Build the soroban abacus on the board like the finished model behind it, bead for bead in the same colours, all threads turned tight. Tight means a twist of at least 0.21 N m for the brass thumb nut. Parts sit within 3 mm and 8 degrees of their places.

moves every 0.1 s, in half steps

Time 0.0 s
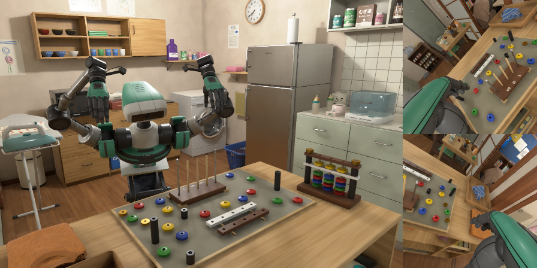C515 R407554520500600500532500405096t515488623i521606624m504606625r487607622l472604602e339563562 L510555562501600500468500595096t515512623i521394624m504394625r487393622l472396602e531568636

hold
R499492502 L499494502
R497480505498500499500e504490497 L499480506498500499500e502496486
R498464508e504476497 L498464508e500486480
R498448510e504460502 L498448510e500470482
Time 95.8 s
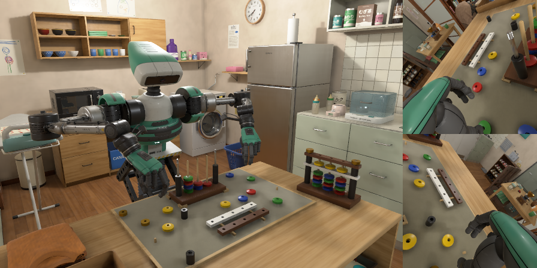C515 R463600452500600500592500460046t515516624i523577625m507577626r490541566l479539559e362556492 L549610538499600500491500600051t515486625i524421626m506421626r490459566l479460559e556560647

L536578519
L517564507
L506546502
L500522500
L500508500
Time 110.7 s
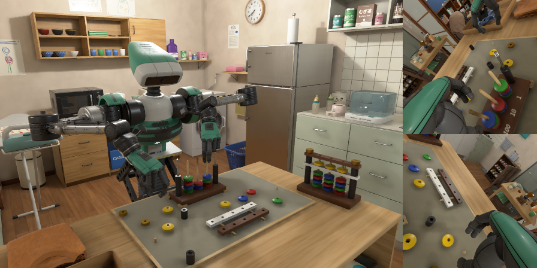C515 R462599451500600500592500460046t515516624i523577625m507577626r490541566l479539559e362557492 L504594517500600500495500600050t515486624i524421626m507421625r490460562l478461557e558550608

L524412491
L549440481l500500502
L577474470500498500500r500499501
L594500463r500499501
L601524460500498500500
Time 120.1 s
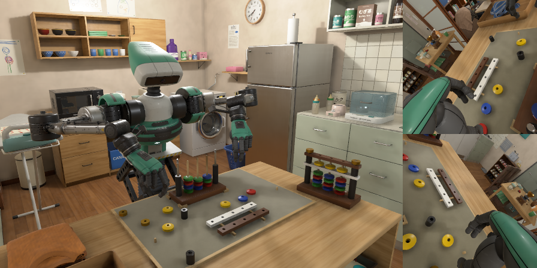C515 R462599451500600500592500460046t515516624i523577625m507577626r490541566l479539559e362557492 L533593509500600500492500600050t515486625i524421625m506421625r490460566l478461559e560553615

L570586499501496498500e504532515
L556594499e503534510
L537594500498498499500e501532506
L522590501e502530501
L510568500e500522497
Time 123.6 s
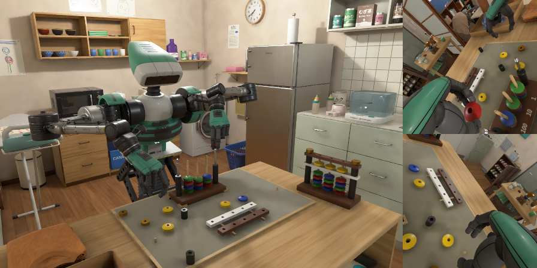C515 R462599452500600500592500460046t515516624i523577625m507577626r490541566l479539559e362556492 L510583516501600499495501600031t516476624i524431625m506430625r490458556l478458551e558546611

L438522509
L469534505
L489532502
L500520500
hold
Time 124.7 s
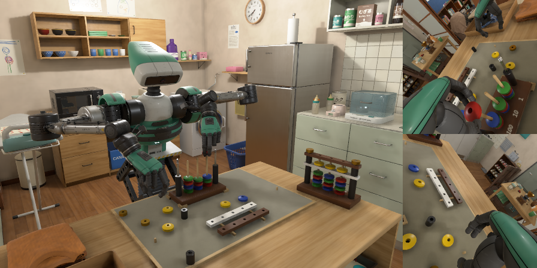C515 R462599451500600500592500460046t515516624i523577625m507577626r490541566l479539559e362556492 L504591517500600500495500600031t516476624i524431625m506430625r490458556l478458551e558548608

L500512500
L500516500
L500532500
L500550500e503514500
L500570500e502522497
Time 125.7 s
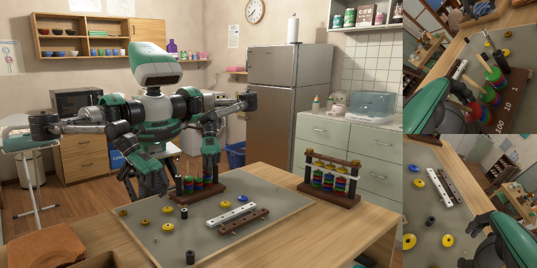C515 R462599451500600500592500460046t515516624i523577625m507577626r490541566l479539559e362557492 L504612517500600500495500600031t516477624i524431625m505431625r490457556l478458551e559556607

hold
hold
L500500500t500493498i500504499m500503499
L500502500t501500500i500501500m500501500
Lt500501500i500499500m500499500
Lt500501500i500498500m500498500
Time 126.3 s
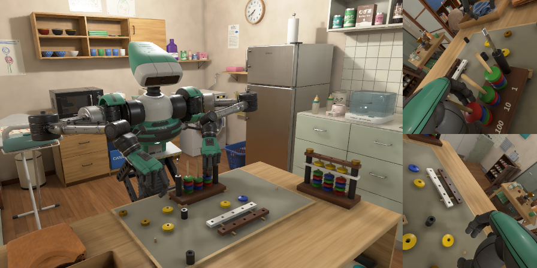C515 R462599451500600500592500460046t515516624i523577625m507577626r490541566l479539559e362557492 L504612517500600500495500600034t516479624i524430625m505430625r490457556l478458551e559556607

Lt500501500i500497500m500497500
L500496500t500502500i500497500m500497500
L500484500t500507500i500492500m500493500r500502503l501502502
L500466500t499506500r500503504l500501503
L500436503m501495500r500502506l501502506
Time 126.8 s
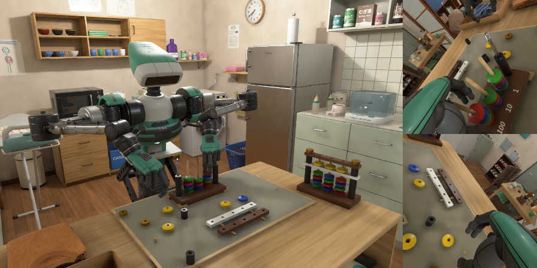C515 R463599451500600500592500460046t515516624i523577625m507577626r490541566l479539559e362557492 L504608517500600500495500600048t516485624i524422625m506422625r490459559l478460553e559555607

L500412503
L500394500500498500500l500500502e493452502
L505394496r500500502l500500502
L523414485500496500500r500500502
L546446472500492500500r500500502
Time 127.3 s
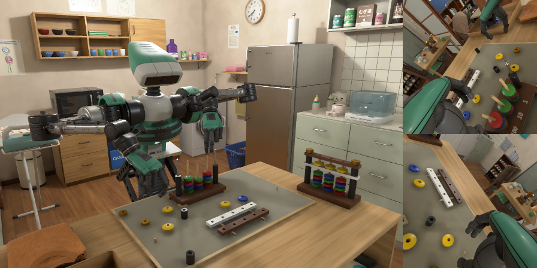C515 R462599452500600500592500460046t515516624i523577625m507577626r490541566l479539559e362557492 L507585515500600499492501600050t515486624i524421625m506421625r490460564l478461558e558546608

L569482457500488500500r500500502l500500501
L584512450502486501500r500500502l501500501
L588540448502484501500e501518488
L582556449500482500500e501520486
L573572455498482499500e501522486
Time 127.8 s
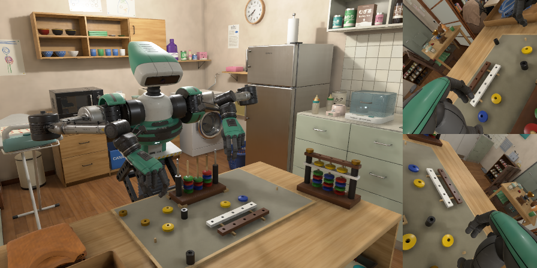C515 R463599451500600500592500460046t515516624i523577625m507577626r490541566l479539559e362557492 L525590504499600501481499598050t515486624i524421625m506421625r490460566l479461559e558549605

L564584460498482499500
L551596468498482499500
L538600476498484499500
L526600485498486499500
L516592492498490499500e498532486
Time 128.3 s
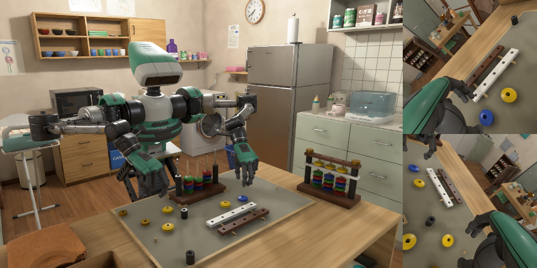C515 R463599451500600500592500460046t515516624i523577625m507577626r490541566l479539559e362557492 L538615496500600500467500594050t515486624i524421625m506421625r490460566l479461559e558558601

L505572496498494499500
L500550500
L499524502500498500500
L500508500
hold
hold
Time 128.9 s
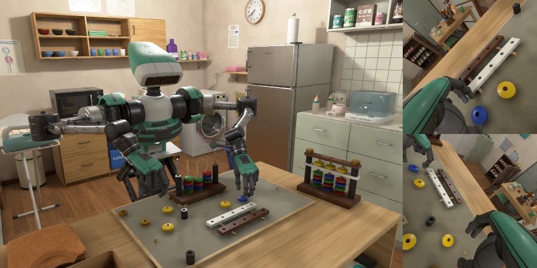C515 R462599451500600500592500460046t515516624i523577625m507577626r490541566l479539559e362557492 L538624496500600500465500594050t515486624i524421625m506421625r490460566l479461559e557562599

hold
L499516502t500495500i500505500m500504500
L500532503
L500538503t500495500i500505500m500504500
L500528500t500496500i500505500m500504500
Lt500496500i500505500m500504500
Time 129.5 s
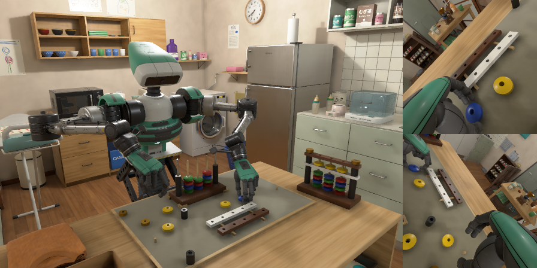C515 R463600451500600500592500460046t515516624i523577625m507577626r490541566l479539559e362557492 L538630496500600500465500594039t515480624i524427625m506426625r490460566l479461559e557564599

L499504502t500496500i500505500m500504500
Lt500496500i500505500m500504500
Lt500501500i500505500m500504500
L500500500t500497499i499501500m500501500
L500498500t501490498i499502499m500502499r500500498l500500499
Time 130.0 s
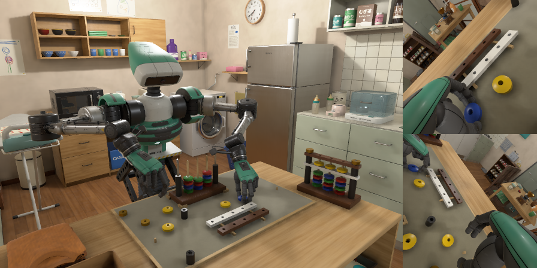C515 R462599451500600500592500460046t515516624i523577625m507577626r490541566l479539559e362557492 L538631496500600500465500594034t515480625i524432626m506430625r490460566l479461559e557565599

L500482500t501483497i499504499m500503499r500500497l500500497
L497462500500502500500i499506498m500505498
L486432505500506500500t501486497i499508498m500507498r500500497e502466507
L470410510500510500500i499509498m499508498r500500497l501499498
L448400516500514500500l501499498
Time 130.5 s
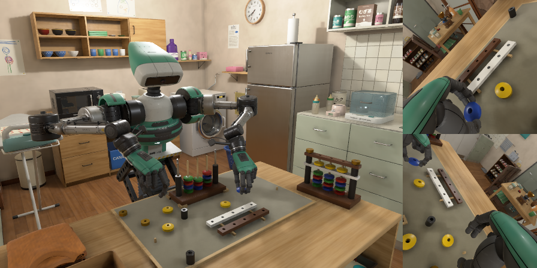C515 R463600451500600500592500460046t515516624i523577625m507577626r490541566l479539559e362557492 L537622497500600500467500594031t515476624i524431625m507429625r490460562l479460556e558559601

L432404522500516500500r500500497l501499498
L425408524500518500500t501486497m500507498l500500498
L422410525500518500500r500499497l500500498e494458498
L419412525502518501500e492456494
L415416527502518501500r500499498l500499498e490458490
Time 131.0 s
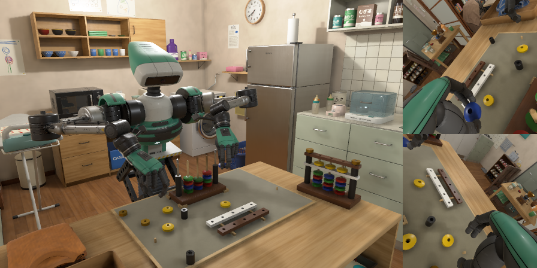C515 R463599451500600500592500460046t515516624i523577625m507577626r490541566l479539559e362557492 L518596503500600499482501598031t515476624i524432625m506430625r490459558l479459553e557550601

L409430530502518501500e489468484
L406446530500516500500e489472482
L417472526500514500500r500499499e488480479
L435496521e488486479
L461518513502506501500
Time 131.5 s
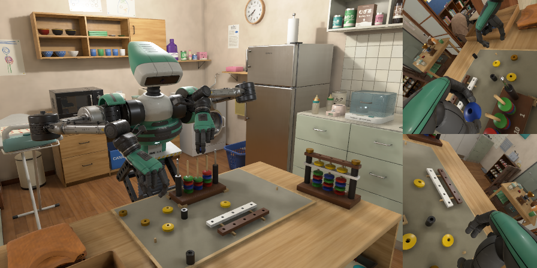C515 R462599451500600500592500460046t515516624i523577625m507577626r490541566l479539559e362557492 L498585509500600499494501600031t515476624i524432625m506430625r490458557l478459551e554543597

L484528505r499499499
L498522499
hold
hold
hold
L499504502
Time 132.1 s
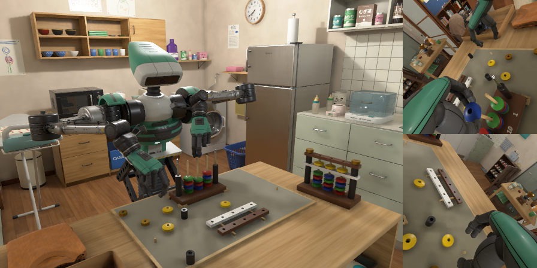C515 R462599451500600500592500460046t515516624i523577625m507577626r490541566l479539559e362557492 L495589510500600500495500600031t515476624i524432625m506430625r490457556l478459551e554545596

L500508503
L502510501
L500510500
L500512500
L499518502
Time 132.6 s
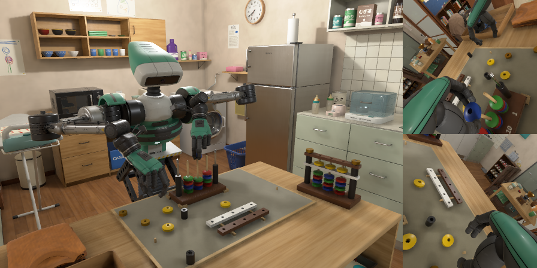C515 R462599451500600500592500460046t515516624i523577625m507577626r490541566l479539559e362557492 L495592510500600500495500600031t515476624i524432625m506430625r490457556l478459551e554546596

L500532500
L500550500
L500568500
L500578500e502528494
L500568500
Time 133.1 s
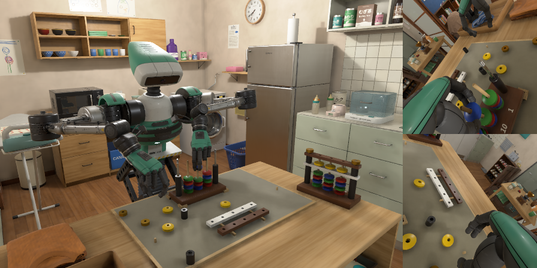C515 R462600451500600500592500460046t515516624i523577625m507577626r490541566l479539559e362557492 L495605510500600500495500600031t515476624i524432625m506430625r490457556l478459551e555552595

L500548500
L500524500
hold
hold
hold
Lt500493499i499504499m500503499
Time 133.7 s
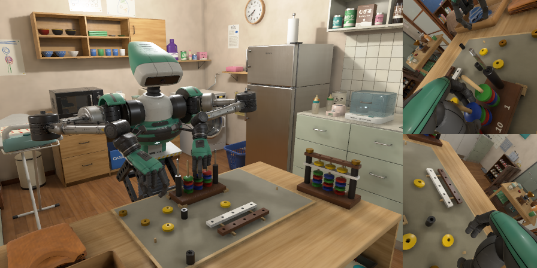C515 R462599451500600500592500460046t515516624i523577625m507577626r490541566l479539559e362557492 L495612510500600500496500600031t515477624i524432625m506430625r490457556l478459551e555554595

L500500500t501500500i500501500m500501500
Lt500501500i500499500m500499500
Lt500501500i500498500m500498500
Lt500501500i500497500m500497500
L499498502t500502500i500497500m500497500
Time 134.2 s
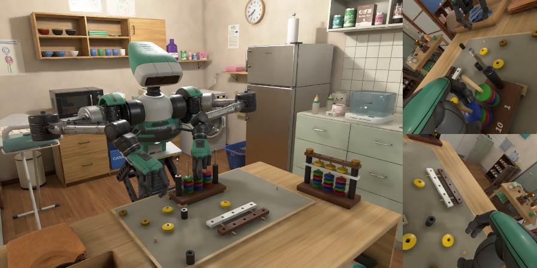C515 R462599451500600500592500460046t515516624i523577625m507577626r490541566l479539559e362557492 L495612510500600500496500600036t515479625i524430625m506428625r490457556l478459551e555555595

L499484502t500505500i500494500m500495500r500500503l500501502
L500464500r500501504l500502505
L500434500t500503500i500496500r500502507l500501504
L500410500e497458508
L500402500500498500500r500499503l501500502e492452504
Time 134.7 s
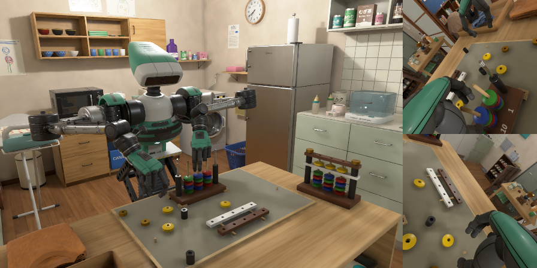C515 R463599451500600500592500460046t515516624i523577625m507577626r490541566l479539559e362557492 L495601510500600500495500600045t515483625i524424625m506423625r490459562l478460556e555550596

L504412495r500500502
L517442477500492500500r500500502
L532474457500488500500l500500502
L549506434500480500500r500500502
L558528418500474500500r500501501e484510458
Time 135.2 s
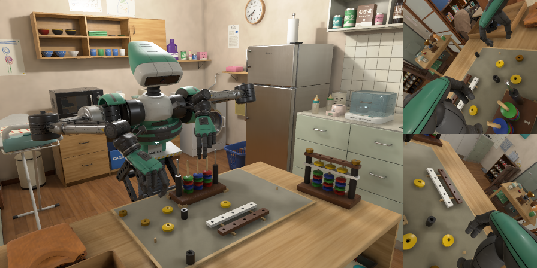C515 R462599452500600500592500460046t515516624i523577625m507577626r490541566l479539559e362557492 L500588502500600500487500599046t515484625i524423625m506423625r490459565l478460558e553545593

L561544413500468500500e480512453
L559556417500466500500l501501501e478518452
L557564423500466500500e477528451
L556572424498466499500e472530447
L555574426498466499500
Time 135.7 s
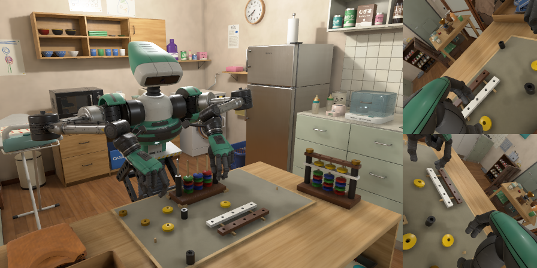C515 R462599452500600500592500460046t515516624i523577625m507577626r490541566l479539559e362557492 L515602482499600501460499592046t515484625i524423625m506423625r490460566l479461559e547550580

L552574426498468499500
L546574434498472499500
L539570447498478499500
L523560469498488499500
L509546487498494499500
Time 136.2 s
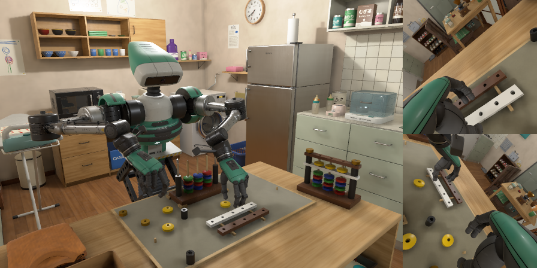C515 R462600451500600500592500460046t515516624i523577625m507577626r490541566l479539559e362557492 L525619467499600501442499582046t515484625i524423625m506423625r490460566l479461559e538559569

L501528498
hold
L499500502498500499500
hold
hold
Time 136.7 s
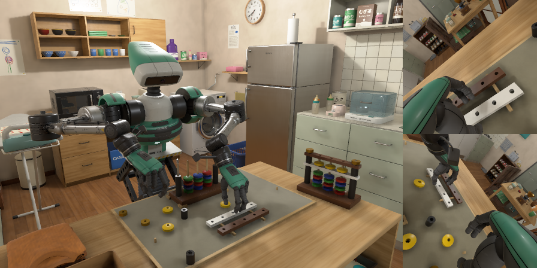C515 R462599451500600500592500460046t515516624i523577625m507577626r490541566l479539559e362557492 L525623467500600500442500581046t515484625i524423625m506423625r490460566l479461559e538561568

L502516501t500494500i500505500m500505500e498500499
L503530500
L503536500t500494500i500505500m500505500
L500528500t500495500i500505500m500505500
Lt500495500i500505500m500505500
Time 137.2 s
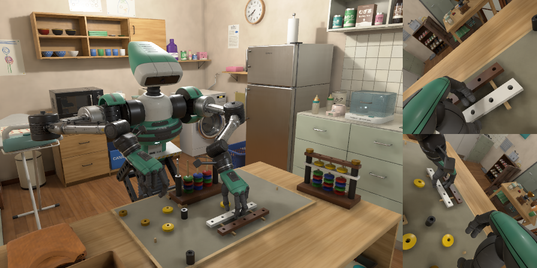C515 R462600451500600500592500460046t515516624i523577625m507577626r490541566l479539559e362557492 L526629467500600500442500581034t515477625i524429625m506429625r490460566l479461559e537563568

L499504502t500495500i500505500m500505500
L500500500t500495500i500505500m500505500
Lt500495500i500505500m500505500
Lt500499500i500506500m500505500
Lt500495498i499502499m500501499
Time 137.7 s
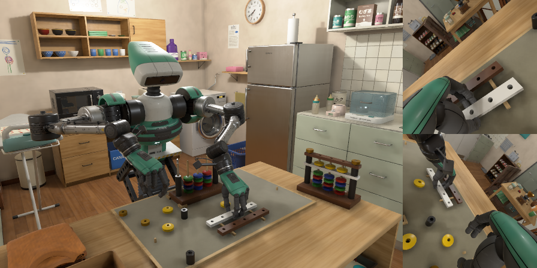C515 R462599451500600500592500460046t515516624i523577625m507577626r490541566l479539559e362557492 L526629467500600500442500581023t515474625i524436626m506435626r490460566l479461559e537564568

Lt500489497i499504498m500503498r500499498l500499498
L499498502t501483495i499505498m500504497r500500497l501500497
L499484502i499507498m500506498
L498466503r500500497l501500498
L487446518m500507498r500500497l501500498
L474436538l500500498
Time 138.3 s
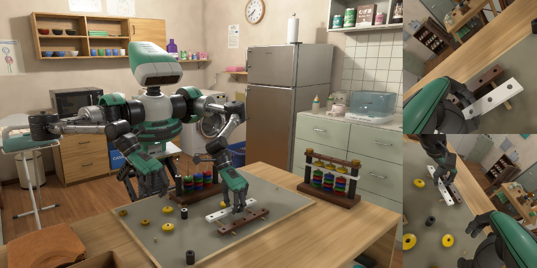C515 R463600451500600500592500460046t515516624i523577625m507577626r490541566l479539559e362557492 L525624468500600500442500581022t515471624i524435625m506434625r490460562l479461556e539561569

L462428554r500500497l500500498e527454530
L454426566e527450535
L449426569r500499497l500499498
L449426569
L449428569
